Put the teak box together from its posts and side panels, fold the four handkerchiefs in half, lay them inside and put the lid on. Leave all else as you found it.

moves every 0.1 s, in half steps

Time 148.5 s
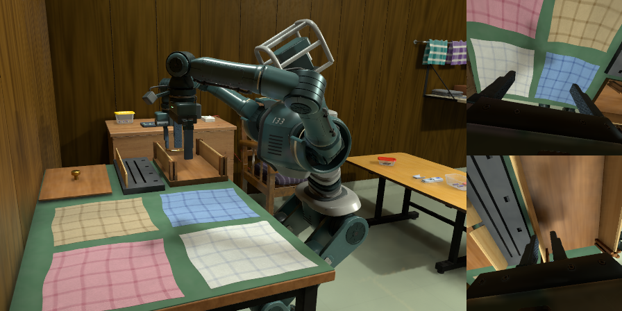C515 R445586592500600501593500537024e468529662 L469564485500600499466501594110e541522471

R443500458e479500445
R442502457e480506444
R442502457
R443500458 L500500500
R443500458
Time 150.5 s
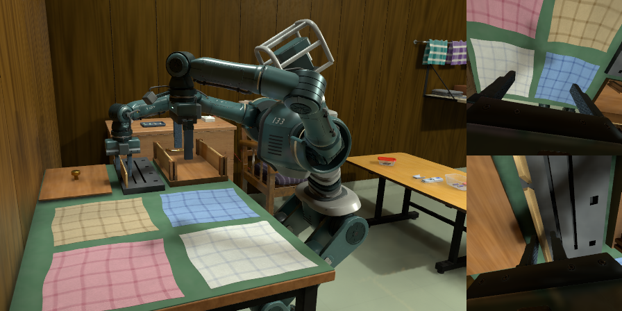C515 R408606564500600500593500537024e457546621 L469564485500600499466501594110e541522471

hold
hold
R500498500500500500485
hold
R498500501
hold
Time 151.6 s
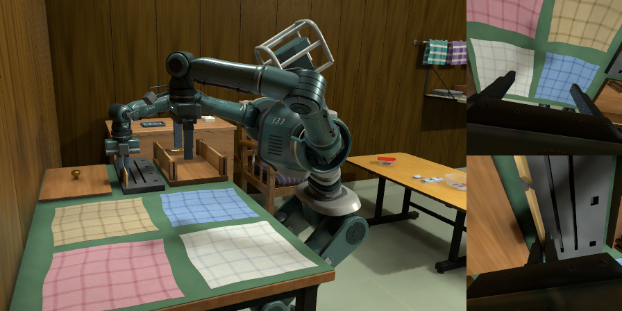C515 R408606564500600500593500537006e457546621 L469564485500600500466501594110e541522471

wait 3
R502498499
R502494499
R500490500
R500488500
R500488500
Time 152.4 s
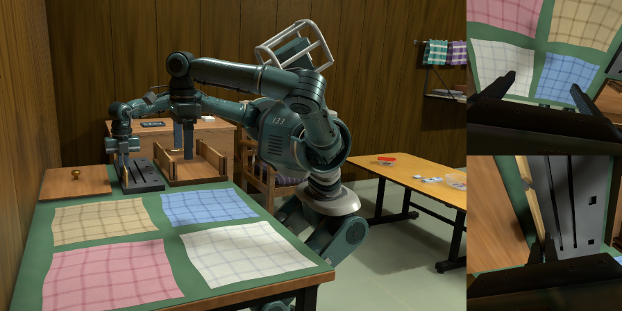C515 R408604564500600500593500537005e457546621 L469564485500600499466501594110e541522471

R500488500
R500488500
R500490500
R500490500
R500490500
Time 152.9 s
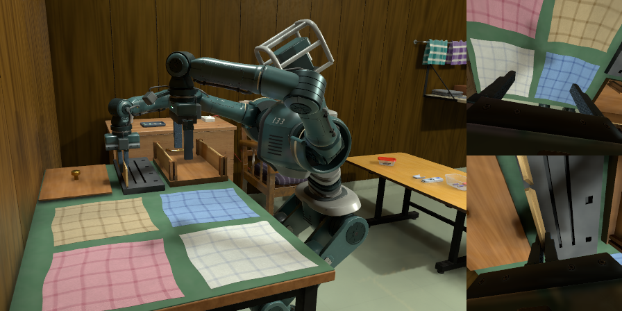C515 R408601564500600500593500537005e457545621 L469564485500600499466501594110e541522471

R500492500
hold
hold
hold
R500494500
R500488500
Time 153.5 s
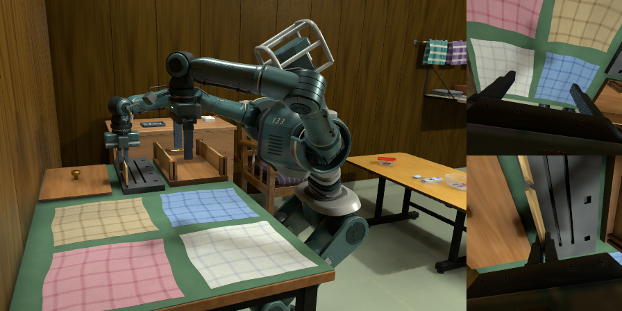C515 R408599564500600500593500537005e458544621 L469564485500600499466501594110e541522471

R503476500
R506466501
R507454502
R510448502500496500500
R523448502500488500500
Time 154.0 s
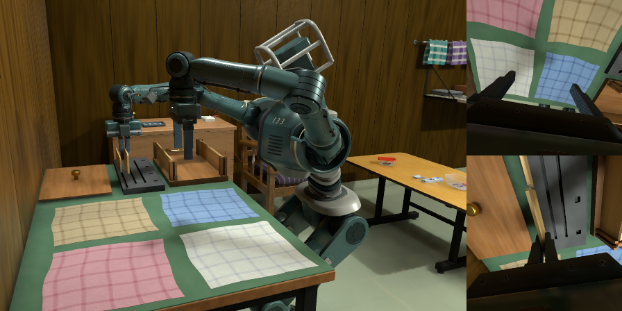C515 R410588564500600500592500539005e459540621 L469564485500600500466501594110e541522471

R535452505500480500500
R542458507499476498500
R542462507500474497500
R541472506502474499500
R538482505500474500500
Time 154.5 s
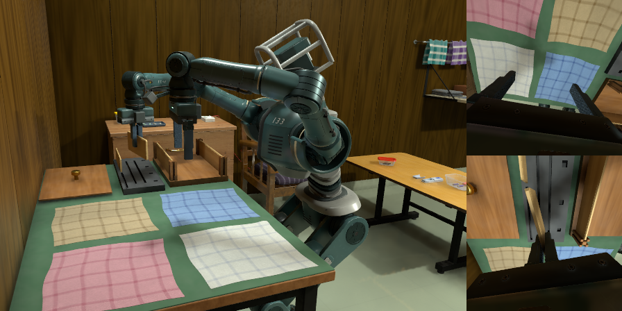C515 R421579566500600500581500559005e461532628 L469564485500600500466501594110e541522471

R535492505500474500500
R535498505499474498500
R534500504499474498500
R532500505500474500500e505490519
R532500505502474499500e505490516
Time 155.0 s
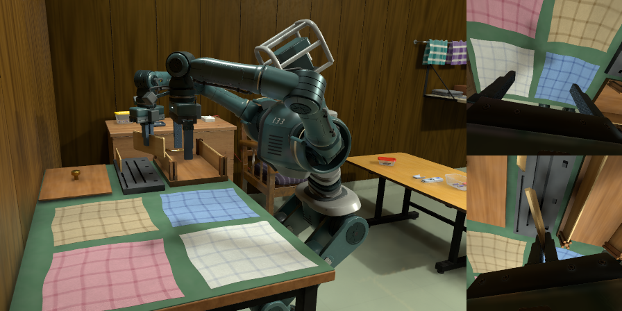C515 R430578568500600500564500577005e462530635 L469564485500600500466501594110e541522471

R532500505502474499500
R531500503500474500500
R532500505500474500500
R532498505499474498500
R532498505499474498500
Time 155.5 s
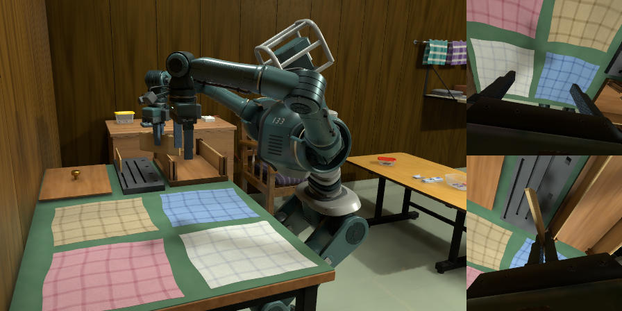C515 R439578569500600500543500590005e462529640 L469564485500600500466501594110e541522471

R532500505500474500500
R532500505500474500500
R534500504500474500500
R532500505502474499500
R532500505502474499500
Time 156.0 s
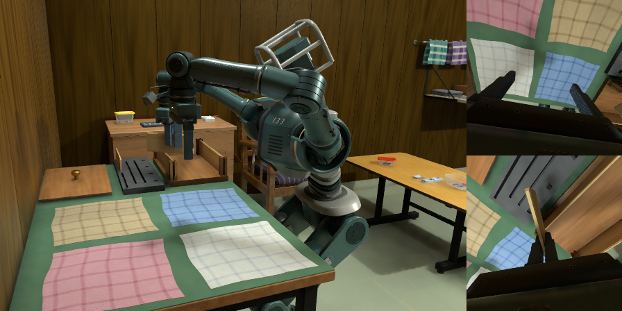C515 R448578571500600500519500598005e463529644 L469564485500600500466501594110e541522471

R532500505499474498500e504494512
R532500505499474498500
R532500505500474500500
R532500505500474500500
R531498503500476500500
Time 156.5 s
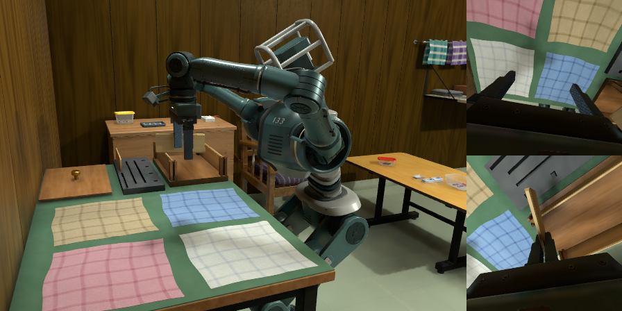C515 R456579572500600500497500600005e463529647 L469564485500600500466501594110e541522471

R534500504500476500500
R534500504500474500500
R532500505500472500500
R532500505502474499500
R529502505502476499500
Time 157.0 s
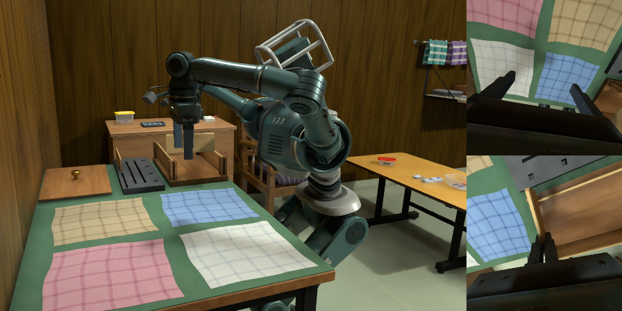C515 R465579573500600500471500596005e464529648 L469564485500600500466501594110e541522471

R529504505500480500500
R525512505499488498500
R521518506499494498500
R514518504
R508510501e503496500
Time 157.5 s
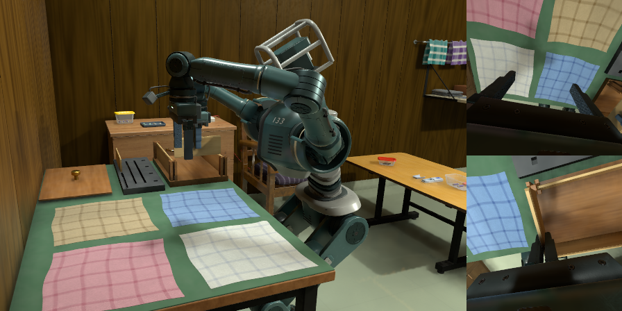C515 R471582575500600500463500593005e463530650 L469564485500600500466501594110e541522471

R504504502
hold
R500500500
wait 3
R500502500
R500504500501500502500
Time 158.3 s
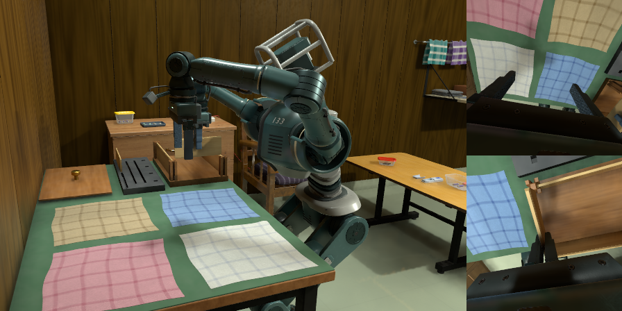C515 R471583575500600500463500593005e463530650 L469564485500600499466501594110e541522471

R500506500
R500508500
R498510501498500501500
R498512501
R500512500
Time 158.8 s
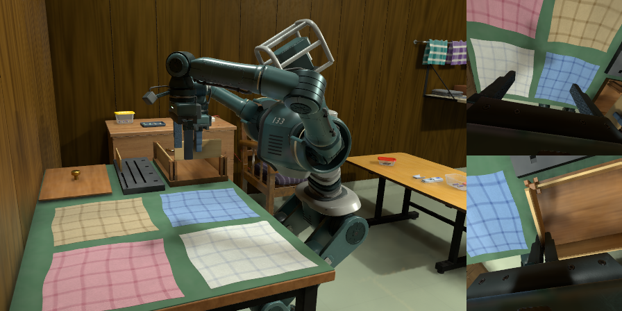C515 R471585575499600500463500593005e463531650 L469564485500600499466501594110e541522471

R500510500
R500510500
R500510500
R500510500
R500510500
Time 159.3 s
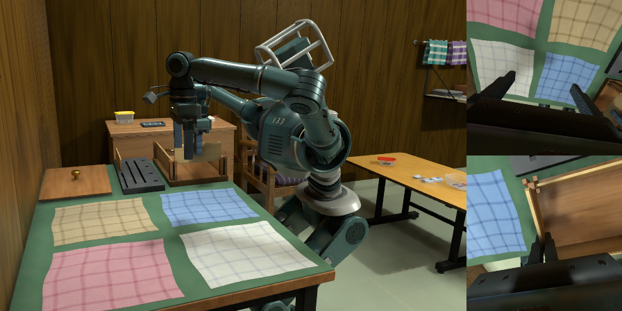C515 R471588575499600500463500593005e462532650 L469564485500600499466501594110e541522471

R500512500
R500510500
R500510500
R500510500
R500512500
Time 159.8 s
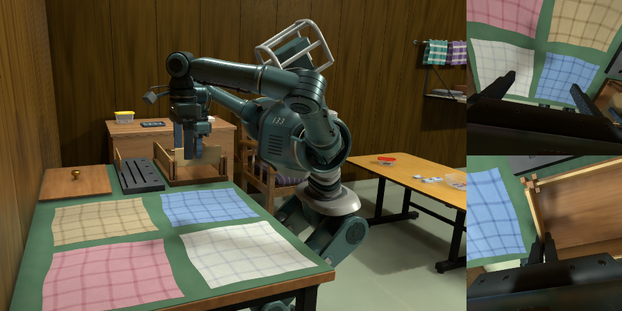C515 R471591575499600500463500593005e462533650 L469564485500600499466501594110e541522471

R500510500
R500510500
R500510500
R500512500
R500512500
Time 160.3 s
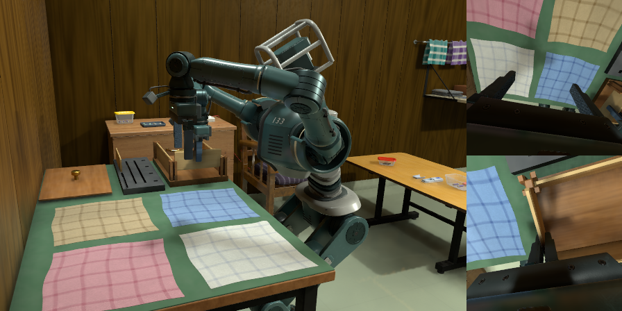C515 R471594575499600500463500593005e461534649 L469564485500600499466501594110e541522471

R500510500
R500510500
R500510500
R500510500
R500510500e502496496
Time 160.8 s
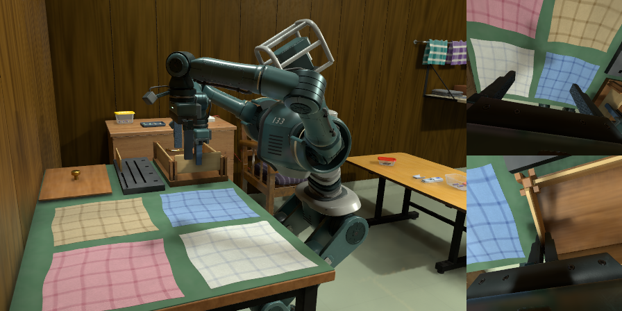C515 R471597575499600500463500593005e460536649 L469564485500600499466501594110e541522471

R500512500
R500512500
R500510500
R501510502
R501510502
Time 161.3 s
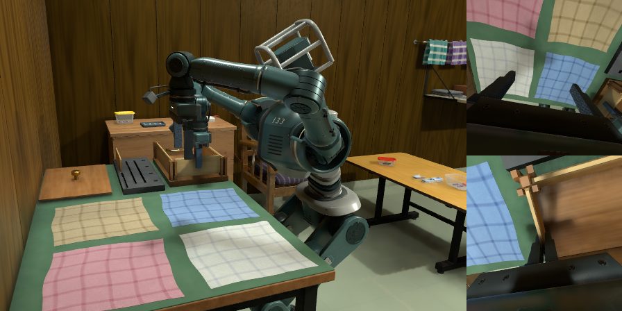C515 R471600575499600500463500593005e460536649 L469564485500600499466501594110e541522471

R500512500
R500512500
R500510500
R500510500
R500514500
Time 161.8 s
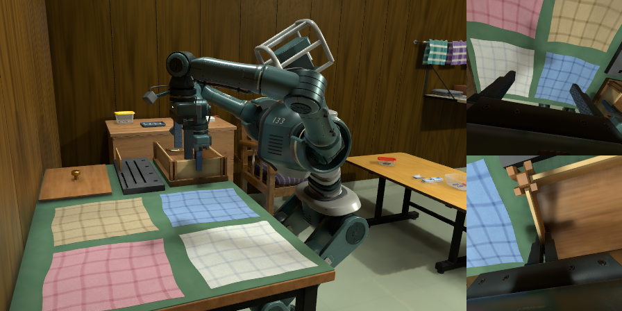C515 R471602575499600500463500593005e460537649 L469564486500600499466501594110e541522471

R500500500
hold
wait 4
R498502501
R498506501
R498508501
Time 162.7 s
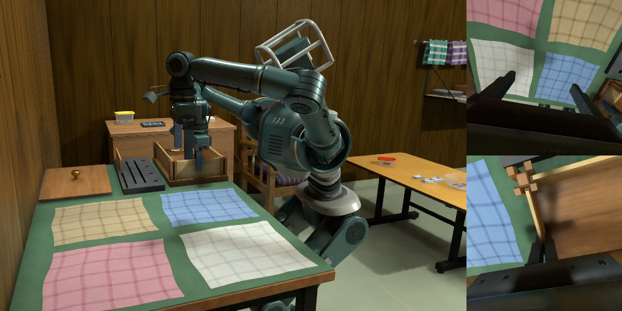C515 R471602575499600499463500593005e460537649 L469564485500600499466501594110e541522471

R500510500
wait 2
R498506501501500502519
R498502501
R500500500500500500500
hold
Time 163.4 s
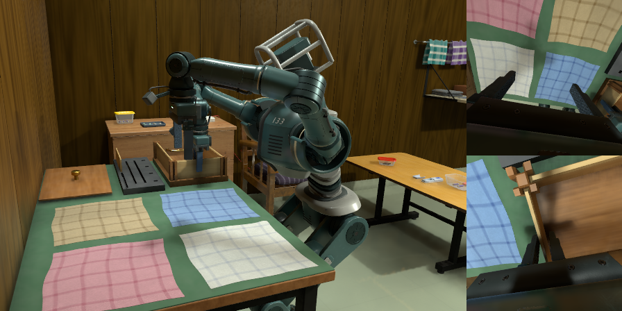C515 R471602575499600500463500593024e460537648 L469564485500600500466501594110e541522471

hold
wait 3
R500492500
R500484500
R500470500
R500456500
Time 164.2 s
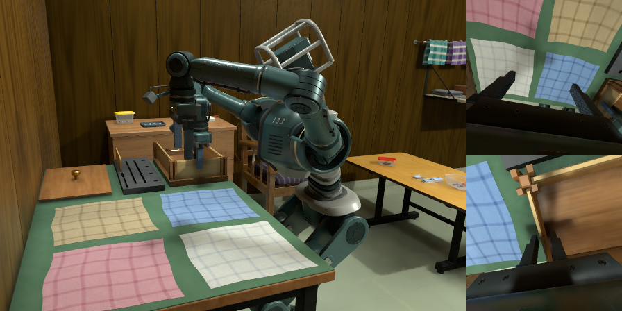C515 R471598575499600500463500593024e460536649 L469564485500600499466501594110e541522471

R500440500
R496430501500502500500e515470506
R482448507500510500500e513478510
R464474513500518500500e507492515
R453492518500526500500
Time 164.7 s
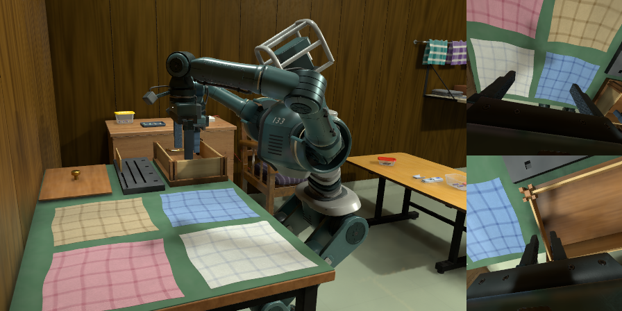C515 R467585576499600500470500595024e463531652 L469564485500600500466501594110e541522471

R451500519500528500500
R450502520500528500500
R448502522500530500500
R450502520500528500500
R450502520500528500500
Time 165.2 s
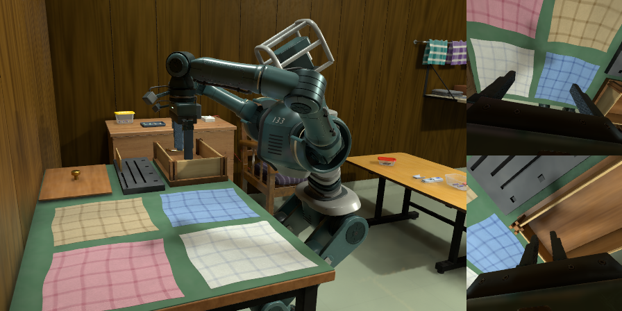C515 R453585582500600500497500600024e463533656 L469564485500600499466501594110e541522471

R450502520501528502500
R450502520501530502500
R450500520500530500500
R448500522500528500500e503500503
R448502522500528500500e501500502
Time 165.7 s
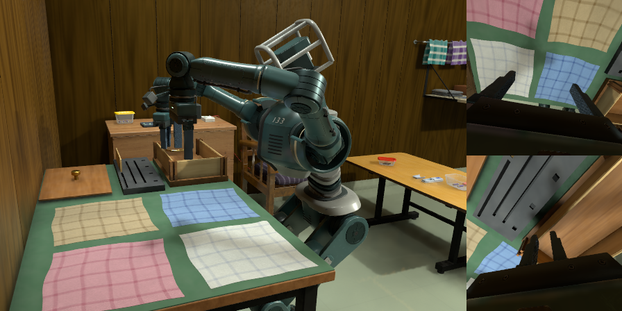C515 R441585586500600500521500598024e463535658 L469564485500600500466501594110e541522471

R450500520500528500500e500502500
R450502520500530500500
R450502520501530502500
R450502520501528502500
R450500520500528500500
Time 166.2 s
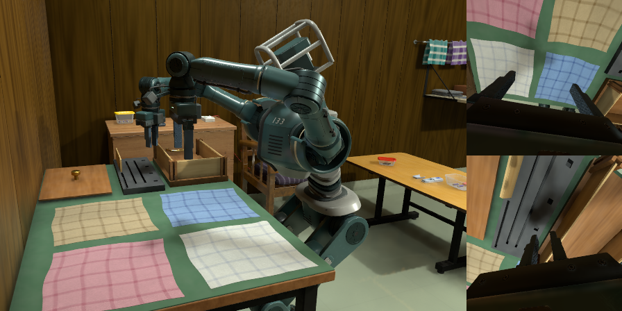C515 R426585592500600500549500587024e463536657 L469564485500600500466501594110e541522471

R450500520500530500500
R450502520500530500500
R450502520501528502500
R450502520501528502500
R450500520500528500500
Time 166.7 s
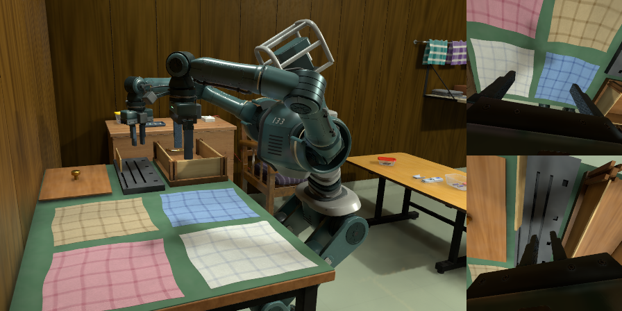C515 R413585597500600500569500573024e461537654 L469564485500600499466501594110e541522471

R450500520498530501500
R450502520500528503500
R447502520501528502500
R450502520500528500500
R451504519500528500500
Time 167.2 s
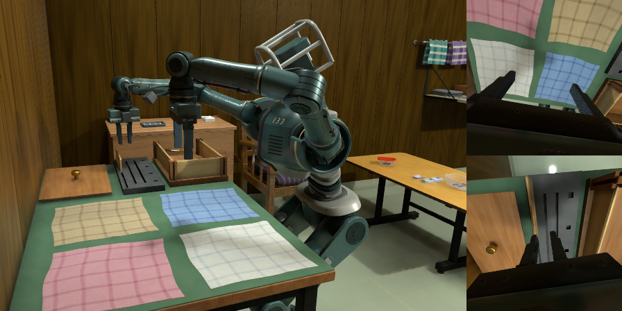C515 R399586602500600500586500551024e458540647 L469564485500600499466501594110e541522471

R460516517501524502500
R470534511501518502500
R484554505
R494570502
R500568500e496520514
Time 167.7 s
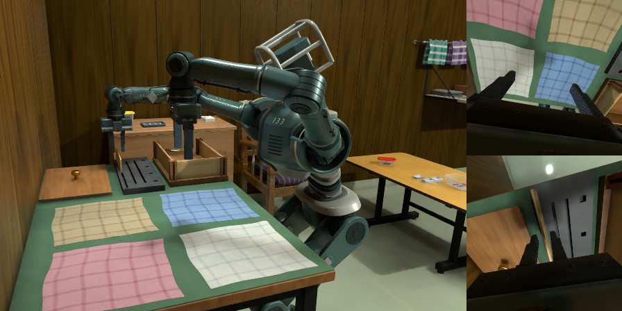C515 R391597605500600500593500537024e456547643 L469564485500600499466501594110e541522471

R500552500
R500534500
R500520500
R500510500
R500504500
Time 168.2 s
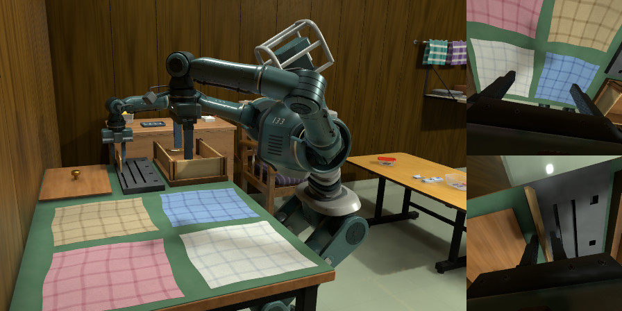C515 R391605605500600500593500537024e455549645 L469564485500600499466501594110e541522471

hold
hold
R500500500500500500476
hold
hold
hold
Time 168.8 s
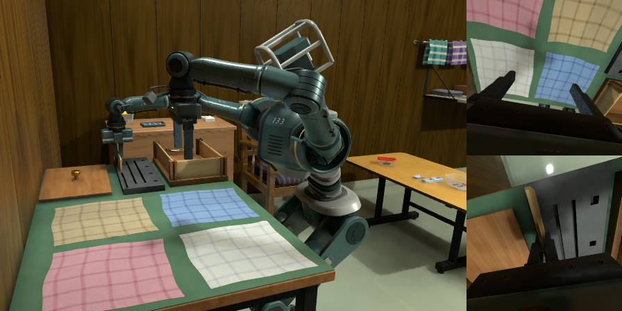C515 R391606605500600500593500537006e455549645 L469564485500600500466501594110e541522471

hold
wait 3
R500496500
R500492500
R500490500
R502490499
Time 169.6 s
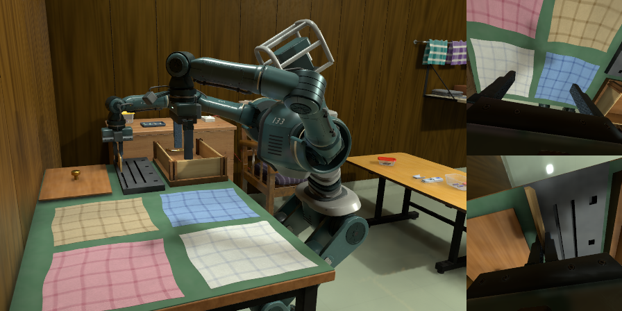C515 R391604605500600500593500537005e455549644 L469564485500600499466501594110e541522471

R502490499
R500488500
R500488500
R500490500
R500490500
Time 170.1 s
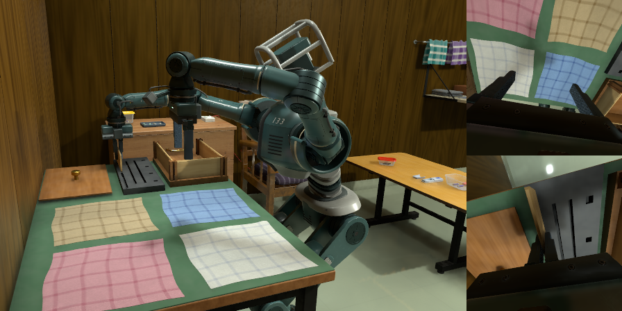C515 R391602605500600500593500537005e455548644 L469564485500600499466501594110e541522471

R500488500
hold
R500496500
hold
hold
R500496500
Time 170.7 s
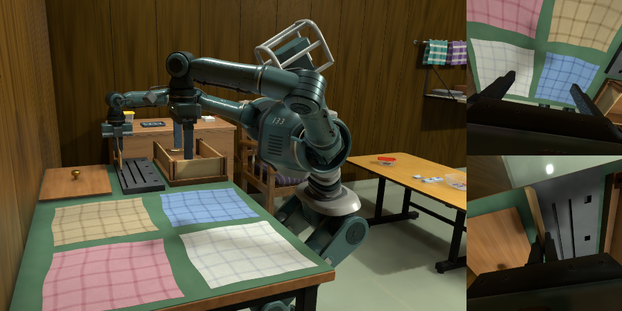C515 R391600605500600500593500537005e456547644 L469564485500600499466501594110e541522471

R500488500
R503476500
R504466502
R505456503
R509448505499498498500
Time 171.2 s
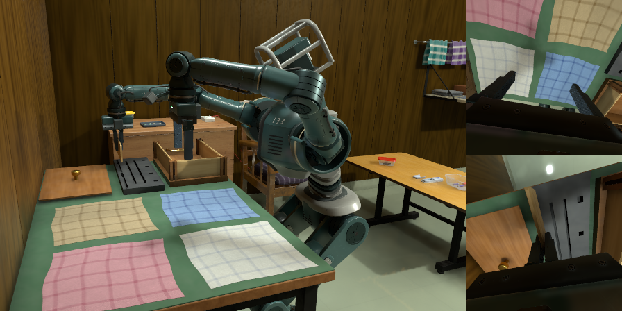C515 R392591606500600500593500537005e456544644 L469564485500600499466501594110e541522471

R520448512499490498500
R529452520500482500500
R537458524500476500500
R537464524500474500500
R535474524500474500500
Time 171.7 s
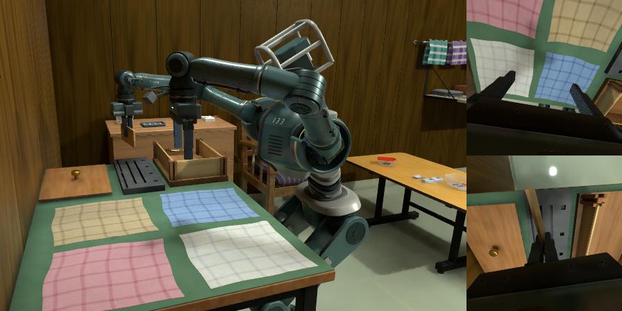C515 R401580611499600500584501554005e461538654 L469564485500600500466501594110e541522471

R532482523500474497500
R528492521500474497500
R526498520500474500500e516492536
R526500520500474500500
R526500520499474498500
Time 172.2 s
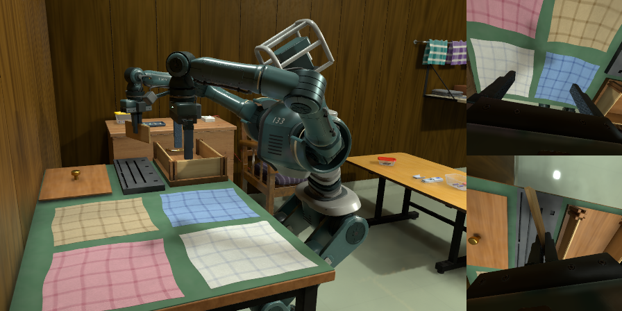C515 R408578617500600500568500573005e465536664 L469564485500600500466501594110e541522471

R526500520499474498500
R526500520500474500500
R526500520500474500500
R526500520500474500500
R525498521502474499500
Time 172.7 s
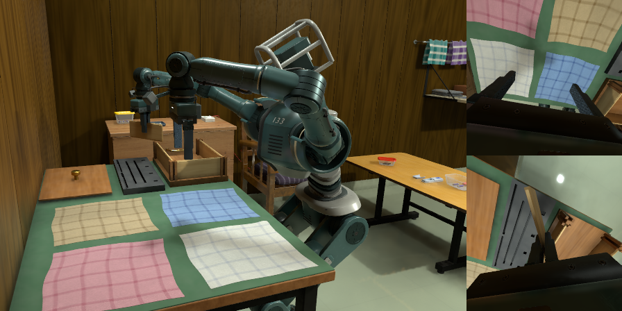C515 R415578623500600500548500588005e469538673 L469564485500600500466501594110e541522471

R528498521502474499500
R526500520499474498500
R526500520499474498500
R526500520500474500500
R526500520500474500500
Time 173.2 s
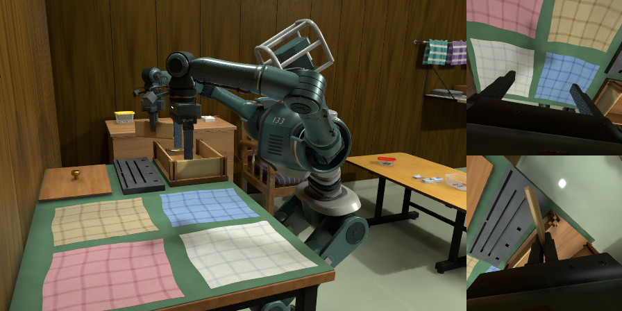C515 R422578628500600500527500596005e473540681 L469564485500600500466501594110e541522471

R525500521500474500500
R526500523500474500500
R528500521500474500500
R526500520499474498500
R526500520500474497500
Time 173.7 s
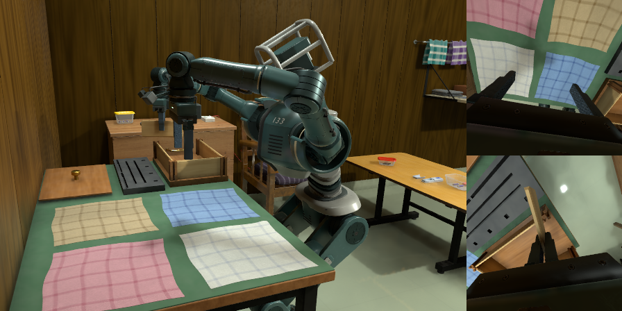C515 R429579634500600499500501600005e477544688 L469564485500600500466501594110e541522471

R526500520502474499500
R526498520500474500500
R526498520500474500500e522504521
R526500520500474500500e522508521
R526500520500476500500
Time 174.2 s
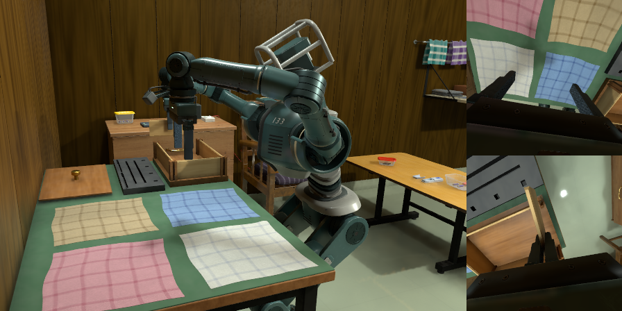C515 R437579640500600500476500597005e483547694 L469564485500600500466501594110e541522471

R525502518499478498500
R523504515499480498500
R520512512500488500500
R518518509500494500500
R515518506
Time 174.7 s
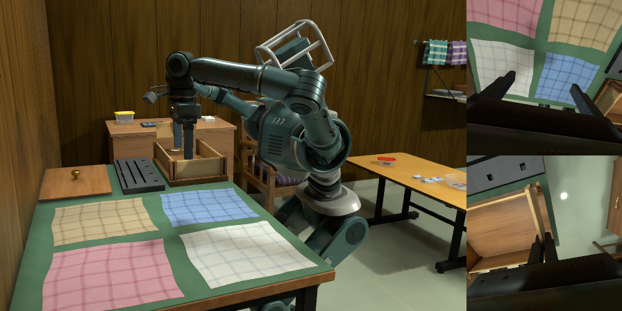C515 R442581643500600500464500593005e487551698 L469564485500600500466501594110e541522471

R510512502
hold
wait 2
R500500503
R500504503
R501506502501500502500
